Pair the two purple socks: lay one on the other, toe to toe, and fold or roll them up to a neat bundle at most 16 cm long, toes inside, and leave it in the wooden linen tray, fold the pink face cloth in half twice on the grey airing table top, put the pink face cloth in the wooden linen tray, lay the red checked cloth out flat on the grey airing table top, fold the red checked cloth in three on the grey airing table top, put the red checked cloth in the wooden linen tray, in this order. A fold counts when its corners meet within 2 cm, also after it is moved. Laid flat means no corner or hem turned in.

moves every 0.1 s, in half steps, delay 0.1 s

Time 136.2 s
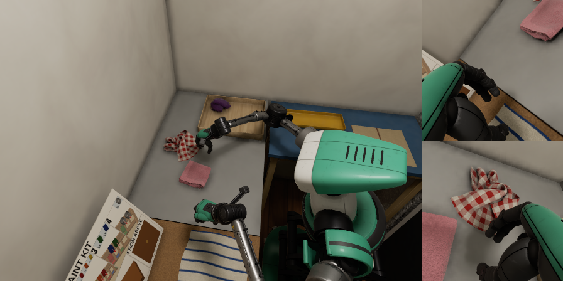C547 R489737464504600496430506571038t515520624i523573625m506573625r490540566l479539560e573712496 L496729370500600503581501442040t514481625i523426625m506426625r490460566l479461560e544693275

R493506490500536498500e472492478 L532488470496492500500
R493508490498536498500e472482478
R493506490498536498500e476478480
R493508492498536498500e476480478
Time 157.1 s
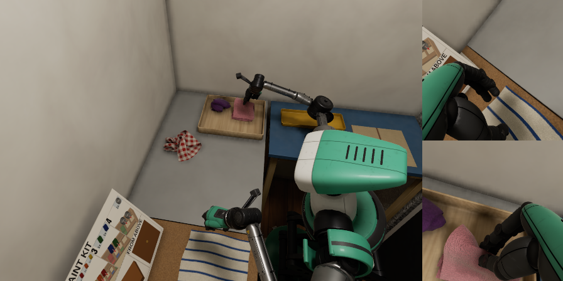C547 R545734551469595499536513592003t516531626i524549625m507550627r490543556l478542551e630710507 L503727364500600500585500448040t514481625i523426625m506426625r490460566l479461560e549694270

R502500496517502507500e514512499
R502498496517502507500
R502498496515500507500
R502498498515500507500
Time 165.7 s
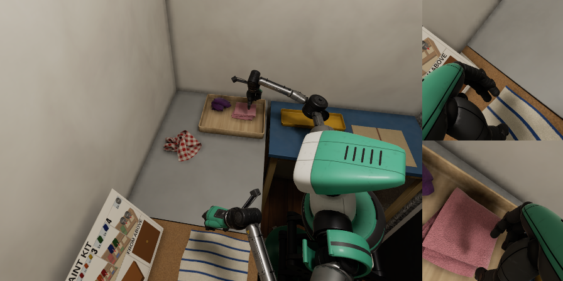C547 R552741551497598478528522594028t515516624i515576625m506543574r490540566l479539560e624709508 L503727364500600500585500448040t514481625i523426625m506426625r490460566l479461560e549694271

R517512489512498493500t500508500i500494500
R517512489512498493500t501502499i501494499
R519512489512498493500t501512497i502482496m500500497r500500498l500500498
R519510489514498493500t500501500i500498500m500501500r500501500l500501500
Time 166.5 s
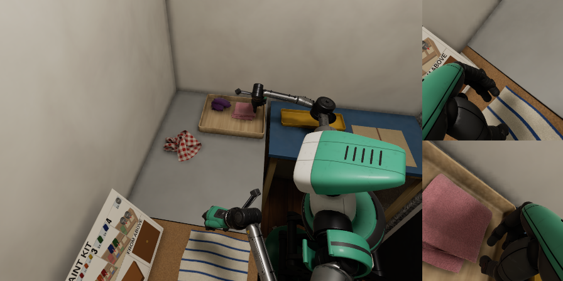C547 R560746547506600497526501597010t516529624i516564624m506544574r490540565l479539559e633711507 L503727364500600500585500448040t514481625i523426625m506426625r490460566l479461560e549694271

R504502498
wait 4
R500498500
hold
hold
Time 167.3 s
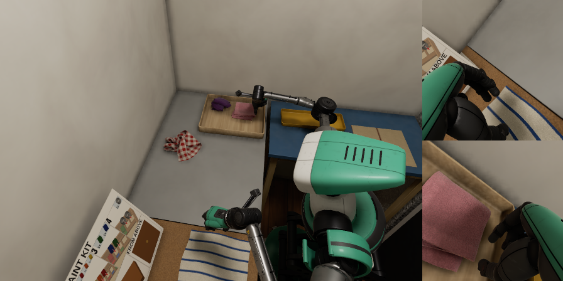C547 R561746547506600499526500596015t515526624i515568625m506544574r490540566l479539559e634711506 L503727364500600500585500448040t514481625i523426625m506426625r490460566l479461560e549694271

hold
R496524494508498499500e502506502
R493546490514496499500e504508500
R493546492510498499500e504506500
R498536496
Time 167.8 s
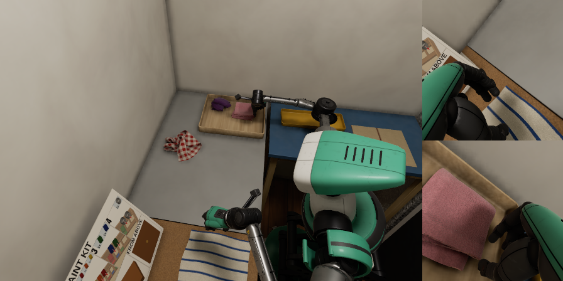C547 R560751546507600504525495597015t515526624i515568625m506544574r490540566l479539559e635712506 L503727364500600500585500448040t514481625i523426625m506426625r490460566l479461560e549694271

R500520498
hold
hold
hold
hold
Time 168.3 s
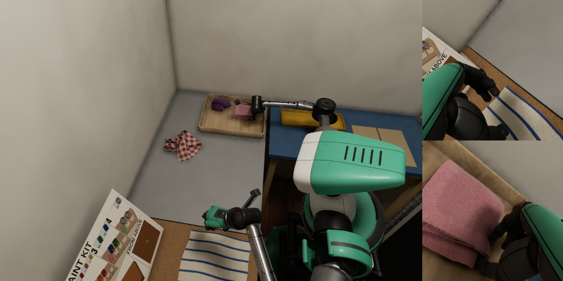C547 R559756545507600505525493597015t515526624i515568625m506544574r490540566l479539559e635712506 L503727364500600500585500448040t514481625i523426625m506426625r490460566l479461560e549694271

R500502500
R502504500
R502504500
R500504500
R500504500t500505500i500496500
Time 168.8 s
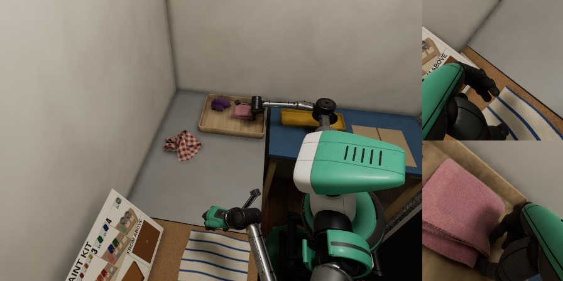C547 R559757545507600505525493597015t515526624i515568625m506544574r490540566l479539559e635712506 L503727364500600500585500448040t514481625i523426625m506426625r490460566l479461560e549694271

hold
Rt500505500i500495500
R500504500t500505500i500495500
Ri501494500
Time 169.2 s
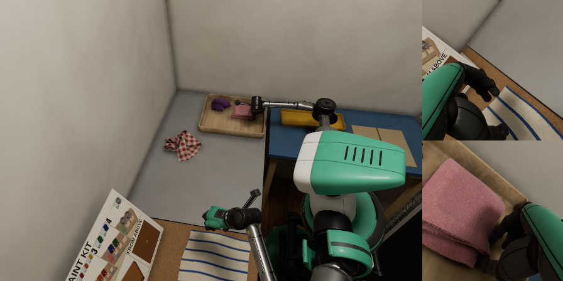C547 R559757545507600505525493597009t515530624i515566626m506544574r490540566l479539559e635712506 L503727364500600500585500448040t514481625i523426625m506426625r490460566l479461560e549694271

Rt500504500i501494500
Rt500505500i501493500
R500506498500498500500i501492499
R500506498t500505500i500497499
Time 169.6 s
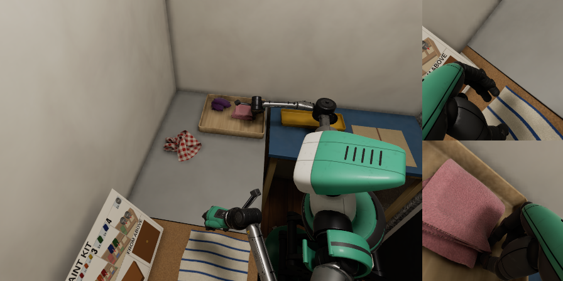C547 R559757545507600506525492597002t515535625i515562627m506544574r490540566l479539559e635712506 L503727364500600500585500448040t514481625i523426625m506426625r490460566l479461560e549694271

Rt500505500
Rt500506499
Rt500506499
R500504500t500507500
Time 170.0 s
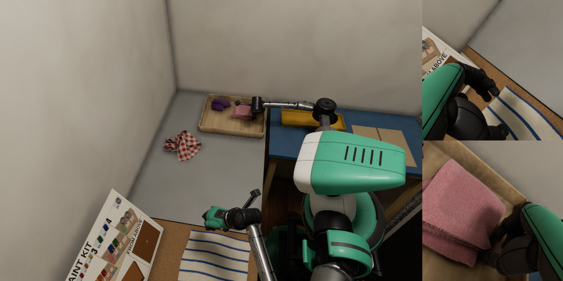C547 R559757545507600506524492597000t515539625i515562626m506544575r490540566l479539559e635712506 L503727364500600500585500448040t514481625i523426625m506426625r490460566l479461560e549694271

R500504500
Rt500506500
R500506500t501507497i501492498
Rt503521491i504478492m500500497r500500498l500500498
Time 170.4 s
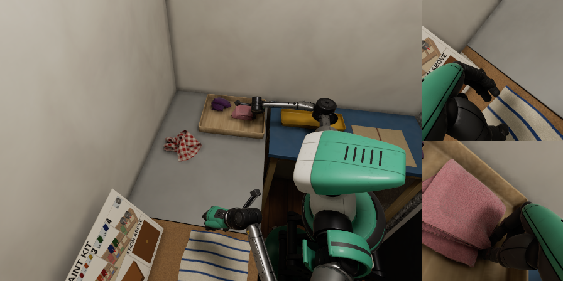C547 R559757545507600506524492597000t514543626i515562626m506544575r490540566l479539559e635712506 L503727364500600500585500448040t514481625i523426625m506426625r490460566l479461560e549694271

Rt504533484i506467485r500500497
Rt504535482i507465482m500500497l501500497
Rm500500497r500500497
R498506498i507465482m500500497r500500497l501501498
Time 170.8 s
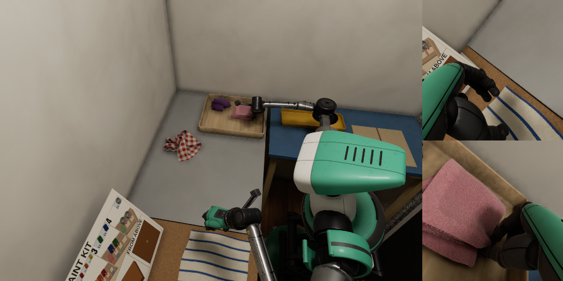C547 R560757545507600506524492597000t516545625i516560626m506544572r490540563l479539557e635712506 L503727364500600500585500448040t514481625i523426625m506426625r490460566l479461560e549694271

Rm500500497r500500497l501501498
R500506496m500500497r500500497l500500498
Rm500500497r500500497l500500498
Rm500500497l500500498
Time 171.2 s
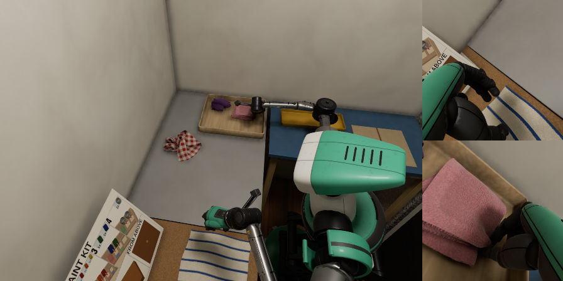C547 R559757545507600506524492597000t515545625i515560626m506544568r490540560l479540554e635712506 L503727364500600500585500448040t514481625i523426625m506426625r490460566l479461560e549694271

R500504498m500500497r500501498l500501498
Rm500500497r500501498l500501498
R500506498
Rm500501498r499501499l500501499
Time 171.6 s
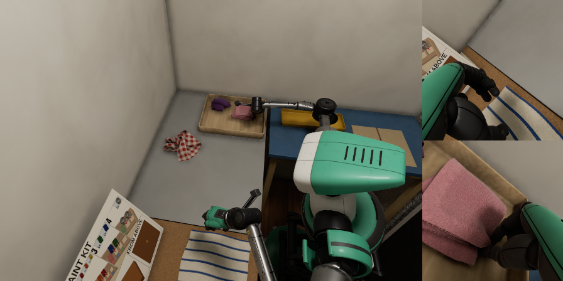C547 R559757545507600506524492597000t515545625i515560626m507545563r490541557l478541551e635712506 L503727364500600500585500448040t514481625i523426625m506426625r490460566l479461560e549694271

hold
Rr499501499
Rr500502499
hold
R498500498
R496488498
R492480501
R486478503
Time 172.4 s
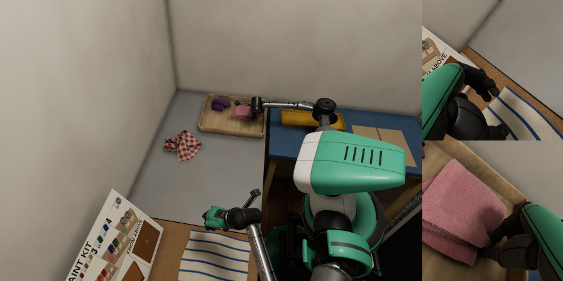C547 R559756544507600506524493597000t515545625i515560626m507545563r490543556l478542551e635712506 L503727364500600500585500448040t514481625i523426625m506426625r490460566l479461560e549694271

R480482503
R478486506
R484492503
R494496502
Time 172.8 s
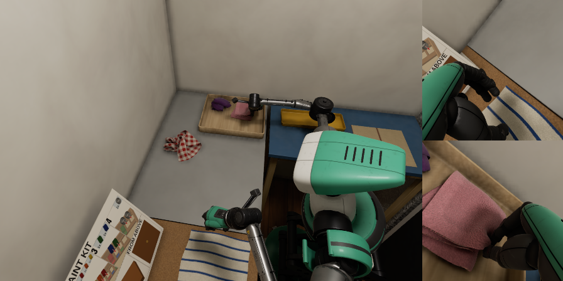C547 R555753545507600505524493597000t515545625i515560626m507545563r490543556l478542551e631711507 L503727364500600500585500448040t514481625i523426625m506426625r490460566l479461560e549694271

R498498500
hold
hold
R502490500
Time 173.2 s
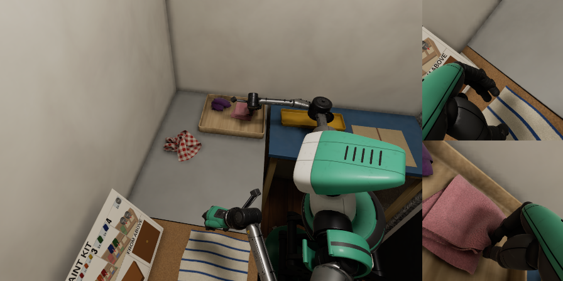C547 R554752546507600506524493597000t515545625i515560626m507545563r490543556l478542551e630711507 L503727364500600500585500448040t514481625i523426625m506426625r490460566l479461560e549694271

R502478502
R500474502
R500474500
R497480492
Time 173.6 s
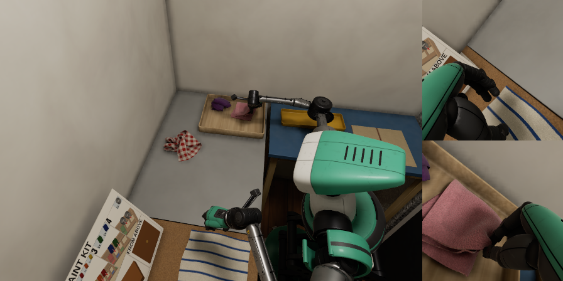C547 R554748546507600506524493597000t515545625i515560626m507545563r490543556l478542551e630711507 L503727364500600500585500448040t514481625i523426625m506426625r490460566l479461560e549694271

R493488486
R493500482
R493512482
R493518484
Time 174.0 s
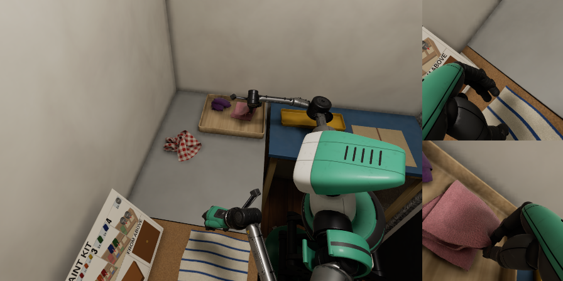C547 R553746543507600506524493597000t515545625i515560626m507545563r490543556l478542551e629711508 L503727364500600500585500448040t514481625i523426625m506426625r490460566l479461560e549694271

R493516488
R497508492
hold
hold
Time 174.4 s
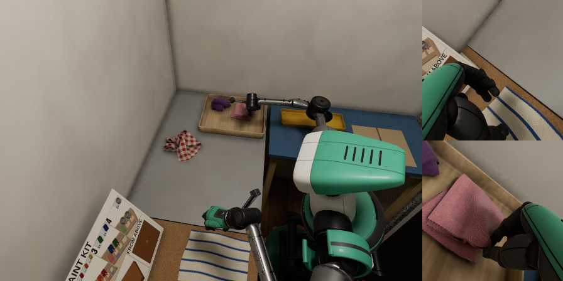C547 R552749541507600506524493597000t515545625i515560626m507545563r490543556l478542551e628711508 L503727364500600500585500448040t514481625i523426625m506426625r490460566l479461560e549694271

R500500500
hold
R500508500
R500516502
R500520502
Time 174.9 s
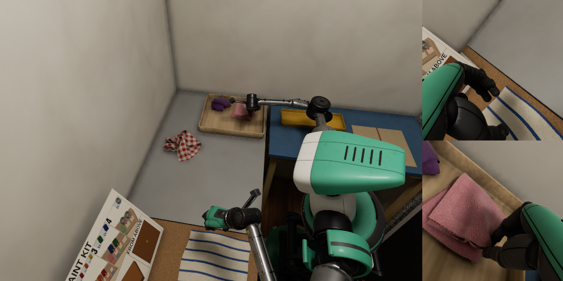C547 R552750541507600506524493597000t515545625i515560626m507545563r490543556l478542551e628711508 L503727364500600500585500448040t514481625i523426625m506426625r490460566l479461560e549694271

R498522502
R498520502
R500516502
R500512500t503523489i505474488m500500502r500499502l500499501
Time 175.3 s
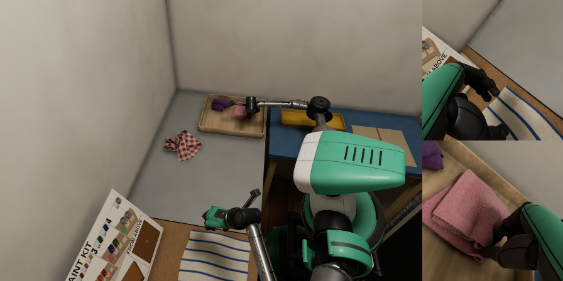C547 R552754541507600506524493597000t515545625i515560626m507545563r490543556l478542551e628711508 L503727364500600500585500448040t514481625i523426625m506426625r490460566l479461560e549694271

R500508498t501500497i502493496m500499504r500499504l500499503
Rt500484500i500506500m500497508r500497507l501497506
R500506498t499482499i499509500m500499509r500498508l501498507
R500502496t499482499i498511501
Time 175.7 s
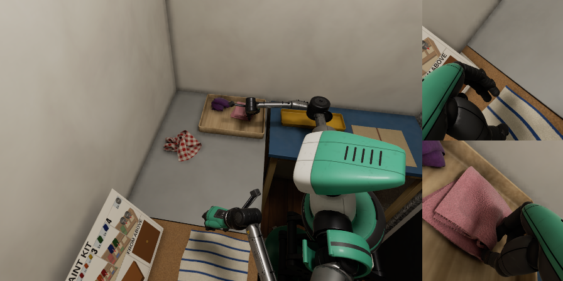C547 R551756541507600506524493597000t516536624i516561625m507543569r490540561l479539556e628711508 L503727364500600500585500448040t514481625i523426625m506426625r490460566l479461560e549694271

R500498496t500492500i499508501r500500502
Rt500498500i499505500m499500502r500500501
R498500498t500502501
R498500496i500499500m500500501
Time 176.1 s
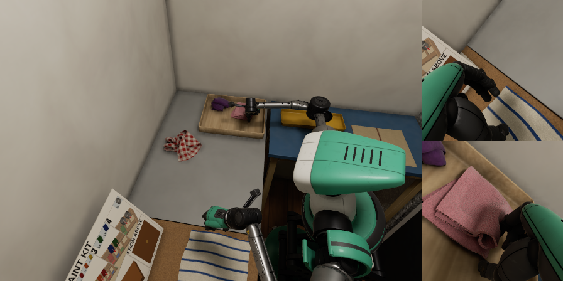C547 R551756540507600506524493597017t515525624i515570625m506544574r490540565l479539559e628711508 L503727364500600500585500448040t514481625i523426625m506426625r490460566l479461560e549694271

R500496496i500497500
R500478498
R500460500
R500458500500490500500
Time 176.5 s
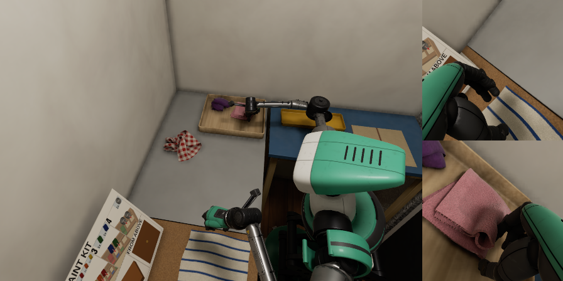C547 R551753540507600506524493597015t515526625i515568625m507544574r490540566l479539559e628711508 L503727364500600500585500448040t514481625i523426625m506426625r490460566l479461560e549694271

R500466502498480500500
R500480504498474500500
R498492504498472502500
R498496504498470502500
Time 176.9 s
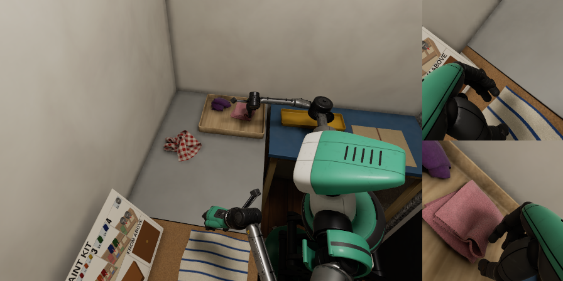C547 R551747540505600506507494600014t515526625i515568625m507544574r490540566l479539559e632711507 L503727364500600500585500448040t514481625i523426625m506426625r490460566l479461560e549694271

R498496504498470502500
R498496502500470502500e528510494
R498498502500470502500
R498498504498470500500
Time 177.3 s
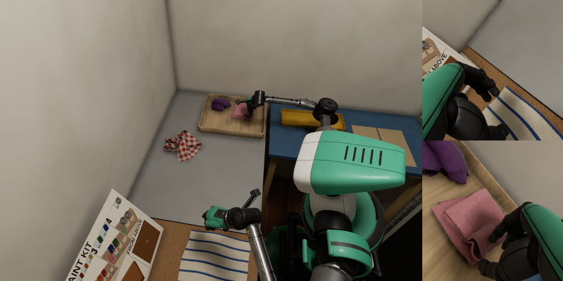C547 R550746541503600506487494599014t515526625i515568625m507544574r490540566l479539559e636712506 L503727364500600500585500448040t514481625i523426625m506426625r490460566l479461560e549694271

R498496504498470500500
R498496504498470502500
R500496504498468502500
R500496504496468500500
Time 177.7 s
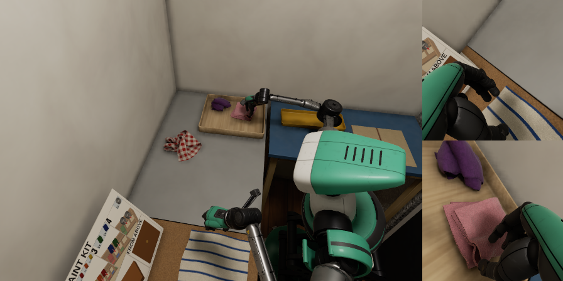C547 R550746542502600505464496593014t515526625i515568625m507544575r490540566l479539559e641713504 L503727364500600500585500448040t514481625i523426625m506426625r490460566l479461560e549694271

R498496504498470500500
R496496504498470502500
R498496504498470500500e510510495
R500496504498470500500
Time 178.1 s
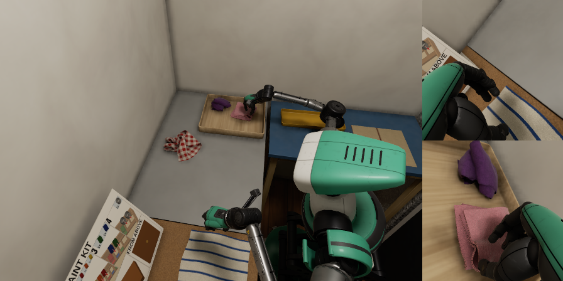C547 R549745543500600504444497583014t515526625i515568625m507544575r490540566l479539559e645713502 L503727364500600500585500448040t514481625i523426625m506426625r490460566l479461560e549694271

R498498504498470500500
R498498504498470500500
R498496504498470500500
R498496504496470500500
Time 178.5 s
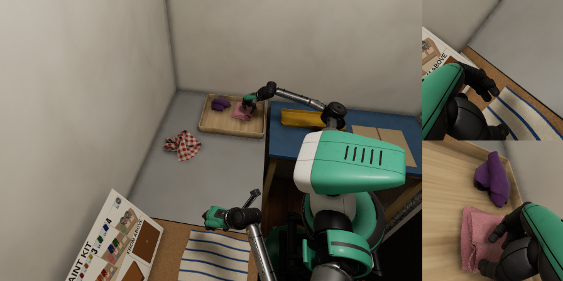C547 R549744544500600502424499565014t515526625i515568625m507544575r490540566l479539559e646715501 L503727364500600500585500448040t514481625i523426625m506426625r490460566l479461560e549694271

R498496504498470500500
R498496502498472500500
R498496502498474500500
R498498502498478500500
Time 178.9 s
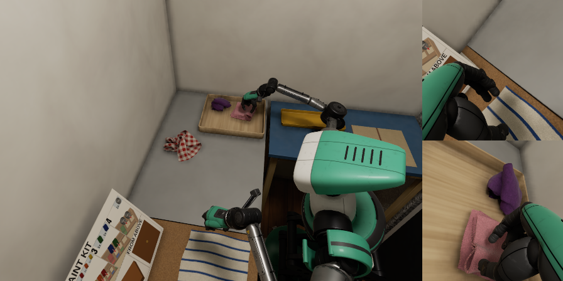C547 R548744544500600501413500550014t515526625i515568625m507544575r490540566l479539559e646715502 L503727364500600500585500448040t514481625i523426625m506426625r490460566l479461560e549694271

R498498502498482500500
R500498502500490500500
hold
hold
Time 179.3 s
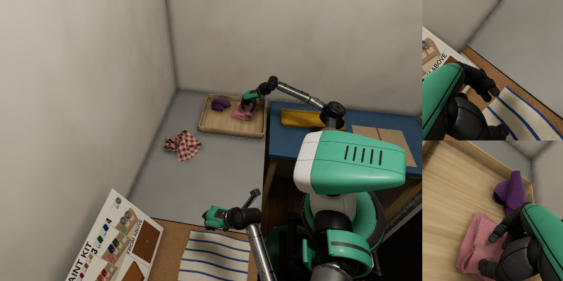C547 R548743545500600500408500540014t515526625i515568625m507544575r490540566l479539559e645715502 L503727364500600500585500448040t514481625i523426625m506426625r490460566l479461560e549694271

hold
hold
R502506502500496502500t500506500i500495500
R506512504502494506500e510512495
R510514505503492508500i500495500
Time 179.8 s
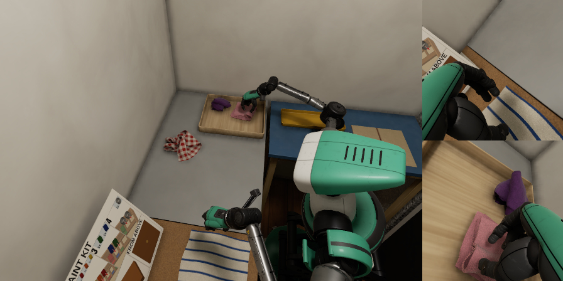C547 R548744545499600501408499538011t515529625i515566625m507544575r490540566l479539559e646715502 L503727364500600500585500448040t514481625i523426625m506426625r490460566l479461560e549694271

R510514505503492508500t500505500i501495500
R510514505502492506500t500505500i501495500
R508516505502492506500t500505500i501495500
R508522503502492506500t500505500i500495500
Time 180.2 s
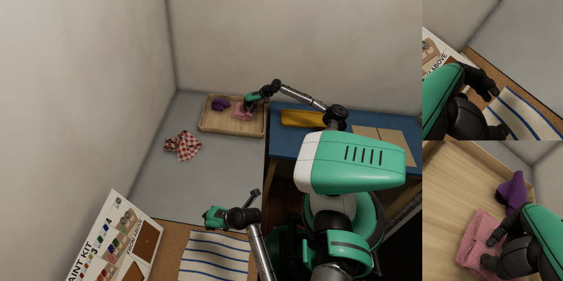C547 R550747546494600502406493533001t515535625i516560626m507544575r490540566l479539559e649717500 L503727364500600500585500448040t514481625i523426625m506426625r490460566l479461560e549694271

R506526504500494506500t500505500i500495500
R504526502t500506500i501495500
R502524500t500506500i501494500
R502514498t500506499i501494499
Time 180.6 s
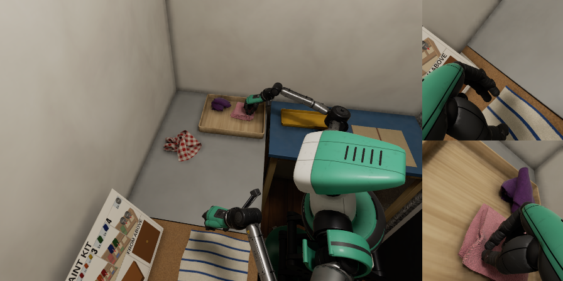C547 R551753547490599503405490529000t515541625i516554626m507544575r490540566l479539559e651718499 L503727364500600500585500448040t514481625i523426625m506426625r490460566l479461560e549694271

R500504500t500506499i501494498
Rt500507497i501492497m500500499
R500502500t502520491i503480491m500500497r500501498l500501498
Rt504535484i506468483r500500497l501500497
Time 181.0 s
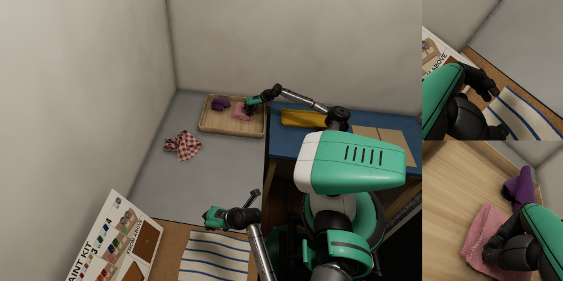C547 R551754547490599503405490529000t515541625i517551625m507544574r490540566l479539559e651718498 L503727364500600500585500448040t514481625i523426625m506426625r490460566l479461560e549694271

Rt505538482i507466480m500500497l501500497
Rm500500497r500500497l501501498
R500502500m500500497r500500497l501500498
Ri506469481l500500498
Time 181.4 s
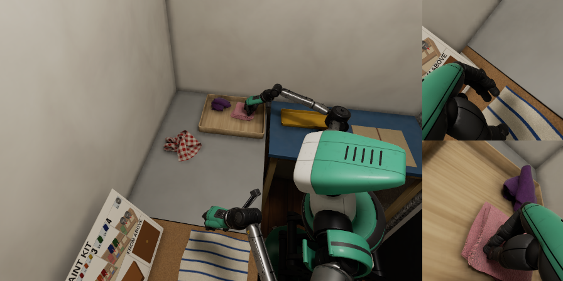C547 R551754547490599503405490530000t508549623i518542622m506544570r490540562l479540556e651718498 L503727364500600500585500448040t514481625i523426625m506426625r490460566l479461560e549694271

R498500502500500498500t509511496i501495497m500499500r499500500l501500500
R494498502t504474505i496529507m500498502r500500502l500500502
R492498503500500498500t504452504i496549507m500499504l500499503
R492498503500500496500t504450503i496556505m500499504r500500502
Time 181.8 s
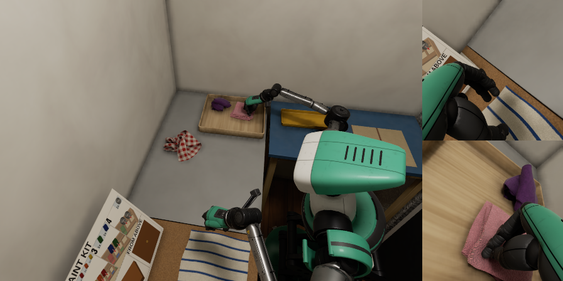C547 R550754547491600502405491530000t507546623i518544622m506544571r490540562l479539556e651718499 L503727364500600500585500448040t514481625i523426625m506426625r490460566l479461560e549694271

R494500502t509452496i499547497r500500502l500500502
R494502502500500496500t505475496i500532493r500500502l500500502
R494500500498500496500t502493498i501520493r500500502
R492498501t499504501r500500502
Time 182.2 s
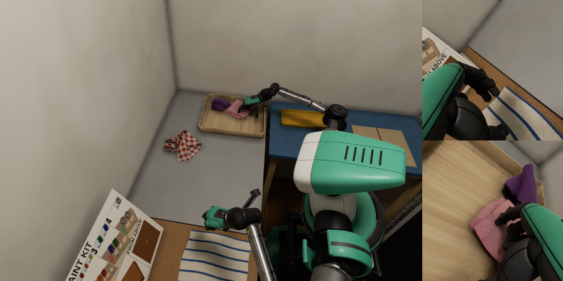C547 R549754547494600502405494530068t517491623i515606623m506543574r490540565l479539559e648717500 L503727364500600500585500448040t514481625i523426625m506426625r490460566l479461560e549694271

R492500503500500498500i500493502
R494502502i499487505
R494504502500500498500i500487505
R494504502i500492503
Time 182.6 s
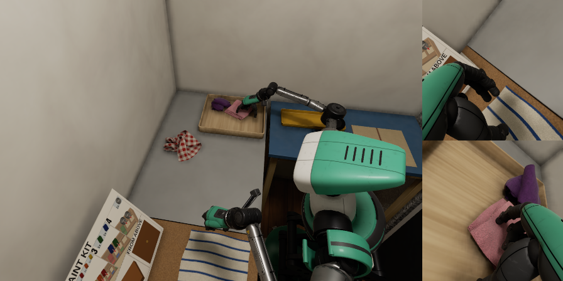C547 R547754548496600501405495530061t515497624i515602624m506543574r490540566l479539559e646716501 L503727364500600500585500448040t514481625i523426625m506426625r490460566l479461560e549694271

R494504500i500494501
R494504500i500495501
R494502502500500498500
R496502502
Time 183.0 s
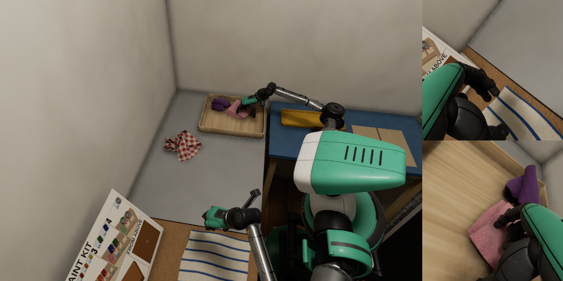C547 R546755548496600501405496530058t515497625i515596625m506543574r490540566l479539559e645716502 L503727364500600500585500448040t514481625i523426625m506426625r490460566l479461560e549694271

R494502502i500498500
R494504502
R494504502
R494502502498500498500i500502500
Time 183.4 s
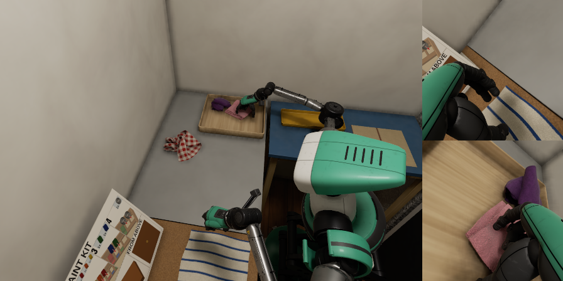C547 R545755549496600501405496530056t515497625i515593626m506543574r490540566l479539559e644716503 L503727364500600500585500448040t514481625i523426625m506426625r490460566l479461560e549694271

R494502502
R492502503500500498500i500503500
R492504503i500503500
R494504502i501503499
